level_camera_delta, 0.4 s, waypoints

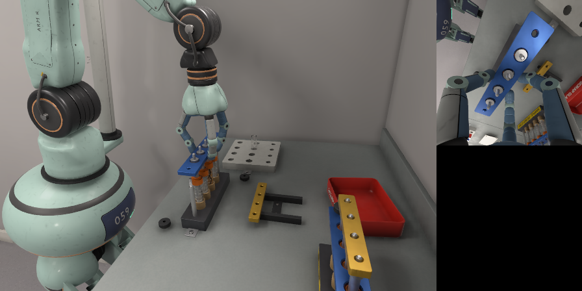R -42 262 561, -1 100 2, 96 2 -28, 40, tips 0 -36 146, 20 13 146, -21 13 146. Base. Camera 406, -3 41 91, 100 7 0

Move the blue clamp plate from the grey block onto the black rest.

R504460499500500500486t500516495i495490497m504491497 B500500500
